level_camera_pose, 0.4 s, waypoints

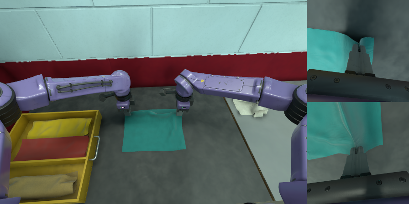R 127 580 393, 0 100 1, 2 -1 100, 3. L -127 582 396, 0 100 0, 2 0 100, 3. Base. Head -3 52. Camera 643, 0 78 62, 100 0 0
R532645348500600501502499600003 L468645349500600500502500600003 B500500500 E500500

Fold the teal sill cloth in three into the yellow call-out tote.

R531628344500600500502500600004 L466628344500600500502500600002
